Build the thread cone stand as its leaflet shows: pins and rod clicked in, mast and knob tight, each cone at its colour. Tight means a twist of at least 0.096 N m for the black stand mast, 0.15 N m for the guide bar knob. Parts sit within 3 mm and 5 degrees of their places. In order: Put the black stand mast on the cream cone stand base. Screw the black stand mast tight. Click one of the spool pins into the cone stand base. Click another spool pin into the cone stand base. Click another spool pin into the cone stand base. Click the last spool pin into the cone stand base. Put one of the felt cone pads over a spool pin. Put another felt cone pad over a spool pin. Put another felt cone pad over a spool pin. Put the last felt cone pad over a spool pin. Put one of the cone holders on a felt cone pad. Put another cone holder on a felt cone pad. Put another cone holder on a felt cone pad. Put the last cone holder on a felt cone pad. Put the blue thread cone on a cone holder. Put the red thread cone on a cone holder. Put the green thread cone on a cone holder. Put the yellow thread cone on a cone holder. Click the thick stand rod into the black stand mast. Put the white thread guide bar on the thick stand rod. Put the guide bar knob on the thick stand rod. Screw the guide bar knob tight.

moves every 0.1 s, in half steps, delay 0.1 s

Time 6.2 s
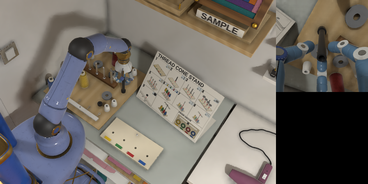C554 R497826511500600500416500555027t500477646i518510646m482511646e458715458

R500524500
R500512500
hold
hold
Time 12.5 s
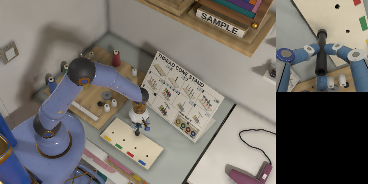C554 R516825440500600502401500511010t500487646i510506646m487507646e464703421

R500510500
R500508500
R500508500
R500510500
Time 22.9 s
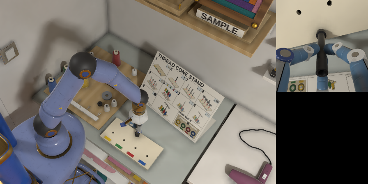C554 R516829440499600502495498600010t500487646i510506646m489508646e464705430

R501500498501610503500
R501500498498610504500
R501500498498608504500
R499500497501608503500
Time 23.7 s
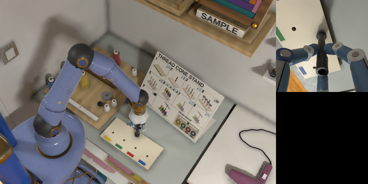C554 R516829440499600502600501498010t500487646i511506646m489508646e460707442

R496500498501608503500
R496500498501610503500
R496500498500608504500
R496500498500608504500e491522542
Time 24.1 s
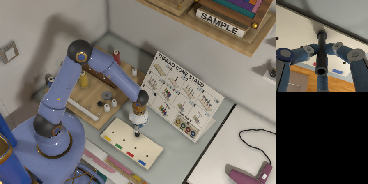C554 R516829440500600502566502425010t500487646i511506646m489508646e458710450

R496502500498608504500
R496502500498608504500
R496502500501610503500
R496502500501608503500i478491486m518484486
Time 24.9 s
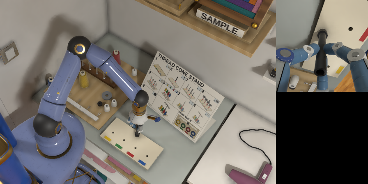C554 R516829440500600502423502436010t500487646i511505646m489507646e455721467

R497502503499526502500
hold
hold
R500500500500500500500
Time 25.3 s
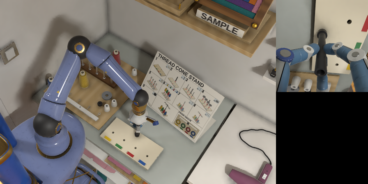C554 R516829440500600502413501451010t500487646i511505646m489507646e454723469

hold
hold
hold
R500500500500500500500
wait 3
Ri480492488m518486488
R497500501500494500500t500507497i490496495m509492495
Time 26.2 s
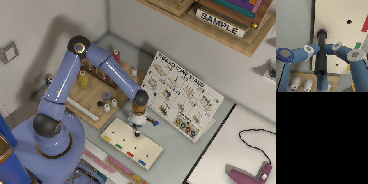C554 R516829440500600501413501451010t500487646i510505646m489507646e454723469

R497500503502484501500t500499500i500499500m501500500
R497502503502466501500i501500500m499500500
R497502503500444500500t500499500i501501500m499501500
R499502502500418500500t500499499i501501499m498501499
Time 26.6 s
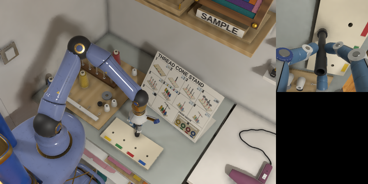C554 R516829440500600502424501436013t500484647i513506647m488507646e455722468

R500500500500398500500t500497499i501501499m497502500
R500500500500390500500t500495500i505502499m495503500
R500498500501386498500t500496501i506502500e509478467
R500498500501386498500i505502500
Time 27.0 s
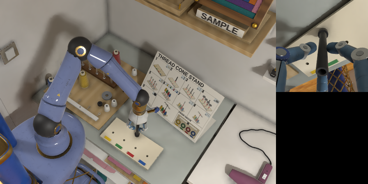C554 R516829440498600501489501401022t500480646i516509646m484509646e456717461

R500498500500388500500i502501500
R502498501500388500500
R502500501503386499500
R500500500503386499500i499500501
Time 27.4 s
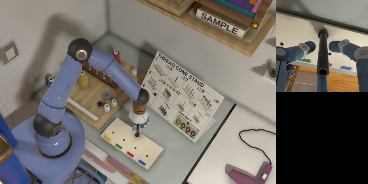C554 R516829440498600500568502427026t500479647i519510646m483511646e458712454

R500498500501388498500
R500498500500388500500m499500500
R500500500500388500500
R500500500501388498500
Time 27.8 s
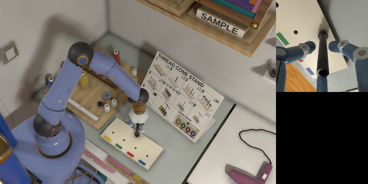C554 R516829440498600499600502504026t500479647i518511647m482511646e460708445

R498498499501386498500
R500498500500386500500e505492472
R500500500500388500500
R500500500503388499500
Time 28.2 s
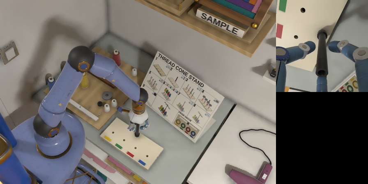C554 R516829440499600499562501578026t500479647i518511647m482511646e461706438

R501500498503388499500
R501500498501386498500
R500498500501386498500
R500498500500388500500
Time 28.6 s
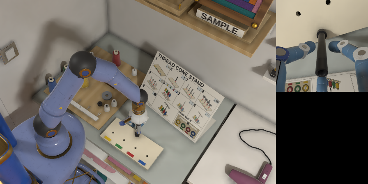C554 R516829440500600501481499598026t500479647i518511647m482511646e463705431

R500500500500388500500
R500500500501388498500e507500477
R498500499503390499500
R498500499503406499500
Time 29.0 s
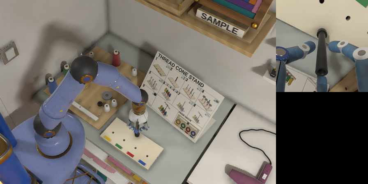C554 R516829440500600502414499551026t500479647i518511647m482511646e465704425

R500500500501430498500
R500500500500462500500
hold
hold
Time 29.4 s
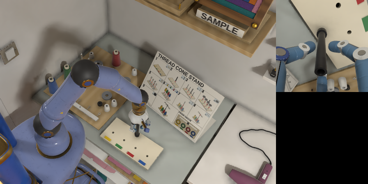C554 R515829440499600502400499510026t500479647i518511647m482511646e466705421

Rt500503500i497498500m502499501
Rt500505500i495497500m504498501
Rt500505500i495497500m504498500
Rt500505500i495497500m505497500
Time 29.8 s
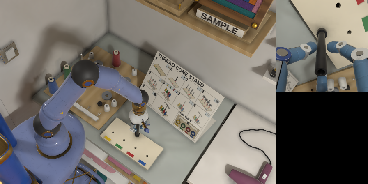C554 R516829440499600502401499510020t500483647i515509647m484509647e467705421

Rt500505500i495497500m505497500
Rt500500499i494497500m505497500
Ri499499499m506497499
Rt500509496i491494494m508495495
Rt500516493i483490489m515491490
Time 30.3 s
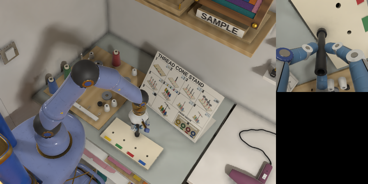C554 R515829440499600502401499510013t500483647i512507648m488506648e466705421

hold
R500498500500502500500
R500498500500516500500
R500498500500538500500
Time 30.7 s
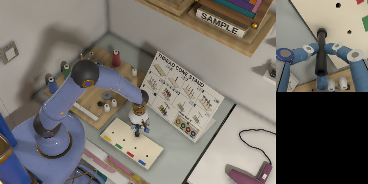C554 R516829440499600502401499513010t500486646i511507647m489507647e467705421

R499498502499568502500i484490490
R499498502501594503500
R500498500501606503500t500515493i481489488m516489489
R498498499498608504500t500517492i479488486m517487487
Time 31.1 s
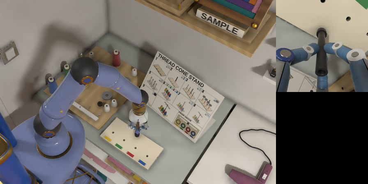C554 R516829440499600503423498564010t500486646i511506647m490507647e466704424

R497500501498610504500t500518490i477487484m519486485
R497500501498610504500
R498498499501608503500t500518491m519486486e491504533
R498498499501608503500
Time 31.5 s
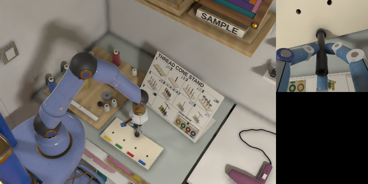C554 R516829440499600502495498600010t500486646i511506647m490507646e464705430

R497498501500608504500
R497498501500608504500
R497500501498610504500
R496500500498610504500
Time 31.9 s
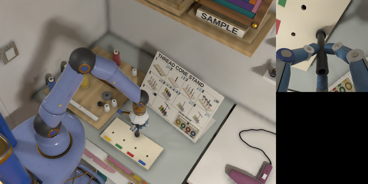C554 R516829440499600503562498579010t500487647i511506647m489507646e462706436

R495498502501608503500
R497500503501608503500
R497500503500608504500m519484485
R497500503500608504500e488512538
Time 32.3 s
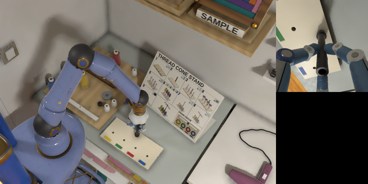C554 R516829440500600502600500508010t500487647i511506647m489507646e461707442

R497500503498608504500
R497500503498608504500
R497500503501608503500
R497500503501610503500
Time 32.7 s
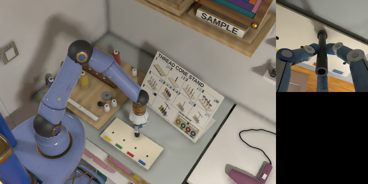C554 R516829440499600502566502425010t500487647i511507647m489507646e459710451

R497500503498610504500
R497500503498608504500
R496500505500608504500e489526543
R497500503500608504500
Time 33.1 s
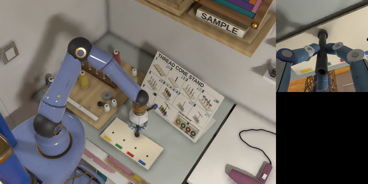C554 R516829440499600502490502401010t500487647i511506647m490507646e457714458

R496500505498608504500
R497500503499604502500
R497500503499580502500
R497500503501552503500
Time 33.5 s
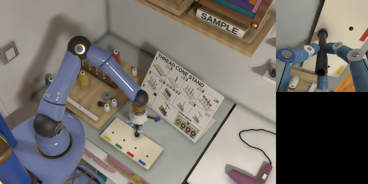C554 R516829440500600502428501431010t500487647i512506647m490507646e455720466

R497500503501526503500i476488484m517484486
hold
hold
R500500500500500500500
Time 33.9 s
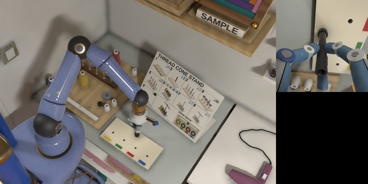C554 R516829440500600502413501451010t500487647i512506647m490507646e455722468

hold
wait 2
R500500500500500500500
hold
hold
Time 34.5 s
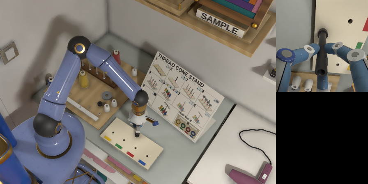C554 R516829440500600502412501452010t500487647i511506647m490507646e455722468

hold
Rt501516491i477489485m517485487
R497500501499492502500t500508496i488494494m508492495
R497500503499482502500t500499500i500500501m500500501
R497500503502466501500i501500500m499501500
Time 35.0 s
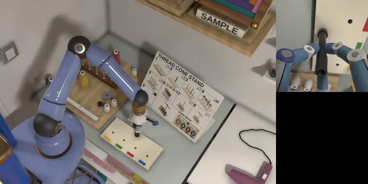C554 R516829440500600502414501450010t500486647i511506647m490507646e455722468

R497500503502446501500t500499499i501501499m499501499
R499502502500418500500t500499500i501500499m498501499
R501500503500396500500t500497500i502501499m497502500
R500498500500388500500t500494500i505502499m494503500
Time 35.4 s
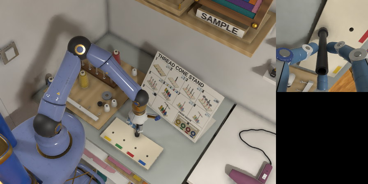C554 R516829440498600502441501419015t500484647i514509648m488508646e456719464

R500498500500388500500i505502498
R502498501500388500500t500497500i503501499e508482471
R502500501502388501500i501500500
R500500500502386501500
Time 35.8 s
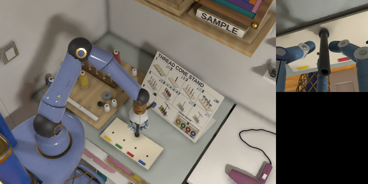C554 R516829441497600500521501402026t500479647i519511646m483511646e457714457

R501498498500386500500
R500498500500388500500i499500500
R500500500500388500500
R500500500502388501500
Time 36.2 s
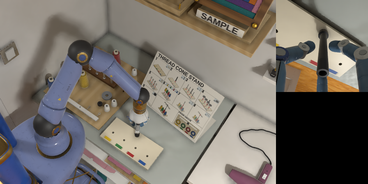C554 R516829441497600498588501452027t500478647i519510646m483511646e459710449

R500498500502388501500
R500498500500388500500
R500500500500386500500e504492474
R500500500502386501500
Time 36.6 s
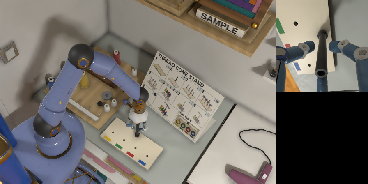C554 R516829441499600497594502535026t500478647i518511646m483511646e461707442

R501498498502388501500
R501498498500388500500
R498500499500388500500
R500500500502388501500
